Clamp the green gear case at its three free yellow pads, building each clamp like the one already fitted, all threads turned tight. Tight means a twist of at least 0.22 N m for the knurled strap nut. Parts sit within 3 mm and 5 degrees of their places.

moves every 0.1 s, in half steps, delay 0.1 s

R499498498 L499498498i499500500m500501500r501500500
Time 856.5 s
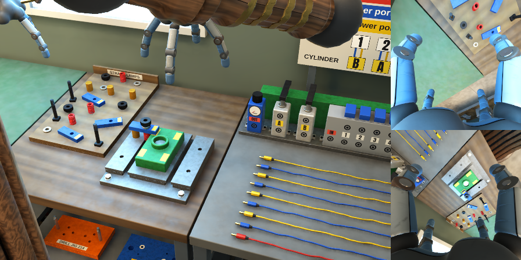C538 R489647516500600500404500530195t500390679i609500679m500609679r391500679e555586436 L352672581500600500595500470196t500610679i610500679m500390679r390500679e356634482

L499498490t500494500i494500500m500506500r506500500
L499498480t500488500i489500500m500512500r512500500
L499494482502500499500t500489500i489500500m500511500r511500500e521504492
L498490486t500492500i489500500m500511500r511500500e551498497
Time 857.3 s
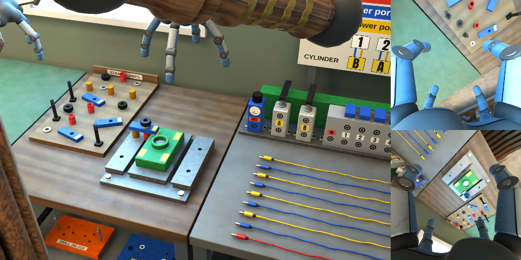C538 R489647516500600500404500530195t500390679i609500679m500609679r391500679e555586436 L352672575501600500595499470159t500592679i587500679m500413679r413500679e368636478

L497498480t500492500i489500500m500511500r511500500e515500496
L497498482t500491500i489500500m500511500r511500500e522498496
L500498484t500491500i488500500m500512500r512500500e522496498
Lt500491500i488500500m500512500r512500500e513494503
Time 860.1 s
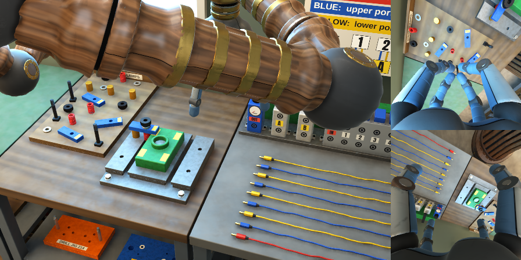C538 R514647473500600500425500566195t500390679i609500679m500609679r391500679e543586377 L411672578500600500575500434016t500520676i515500675m500485675r485500675e390636481

B491530421
B491529423
Lt500502501 B491527427
B491526431
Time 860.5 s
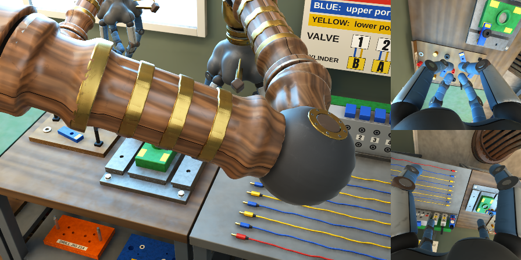C538 R519647445500600500443500582195t500390679i609500679m500609679r391500679e525586345 L444671572500600500557500418025t500522679i522500679m500478679r478500679e402636483

B492524437
B493521444
B494517452
B495514460
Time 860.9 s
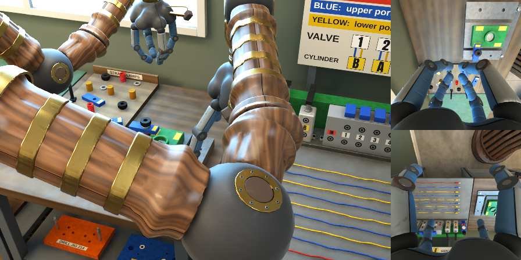C538 R518647423500600500459500591195t500390679i609500679m500609679r391500679e505586322 L468671561500600500541500409026t500522679i522500679m500477679r478500679e410636481

B497511470
B498507480
B499503490
hold
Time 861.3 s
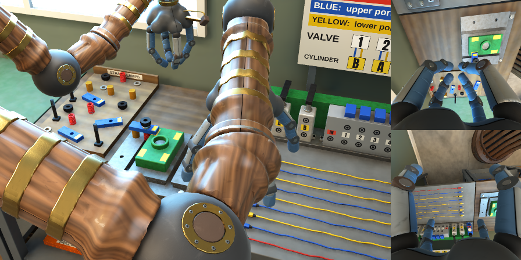C538 R517647414500600500466500594195t500390679i609500679m500609679r391500679e494586313 L479672555500600500534500406026t500522679i522500679m500477679r478500679e415636480

hold
L484494496e517492479
L469490492e526490456
L450488484500498500500e526490441
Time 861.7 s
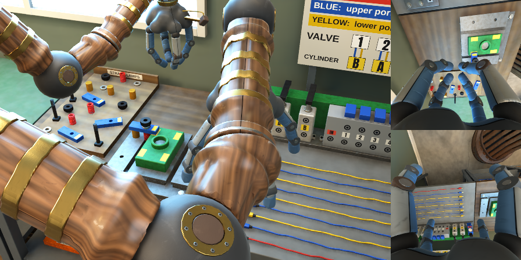C538 R517647413500600500466500594195t500390679i609500679m500609679r391500679e493586312 L477671555500600500534500406026t500522679i522500679m500477679r478500679e416636478

L431490481e520492435
L417494477501496502500e515494432
L406496475501496502500e509494431
L400498473501496502500e504494437
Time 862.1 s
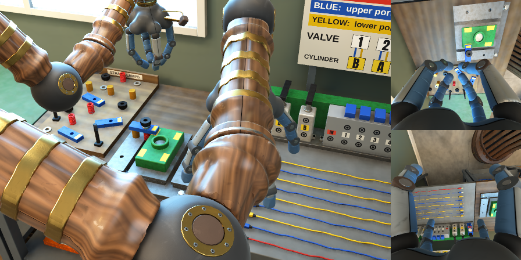C538 R517647413500600500466500594195t500390679i609500679m500609679r391500679e493586312 L462670550501600500536500407026t500522679i522500679m500477679r478500679e419636464

L398498473499494502500e502494444
L398498473499494504500e502494452
L398498475499494504500e499496457
L400498475e502494460
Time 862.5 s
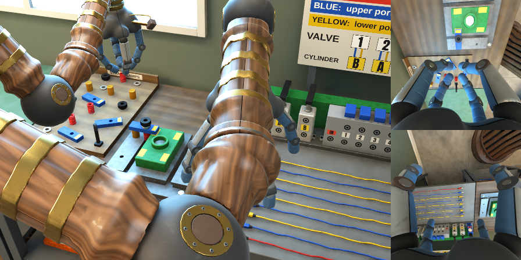C538 R517647413500600500466500594195t500390679i609500679m500609679r391500679e493586312 L440669545501600501539500408026t500522679i522500679m500477679r478500679e418635450

L401498477499496502500e520478459
L411500478499496502500e538464463
L424500479499496502500e544460470
L442500484e539466481
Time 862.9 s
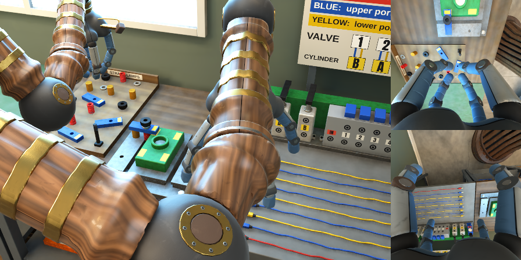C538 R517647413500600500466500594195t500390679i609500679m500609679r391500679e493586312 L420669539501600501542500409026t500522679i522500679m500477679r478500679e421632441

L463498491e529476492
L480498495e516486498
L491500498
L496500501
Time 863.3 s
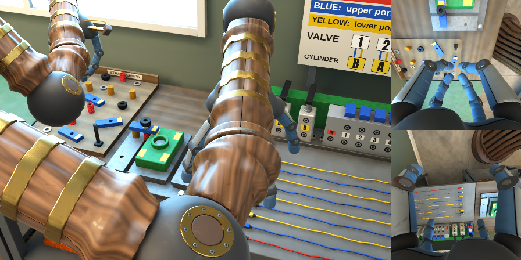C538 R517647413500600500466500594195t500390679i609500679m500609679r391500679e493587312 L414669537501600500543500410026t500522679i522500679m500477679r478500679e427626438

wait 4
L498500501
hold
hold
hold
R496502501 L498504501
R496512501e501514504 L499514502e502512501
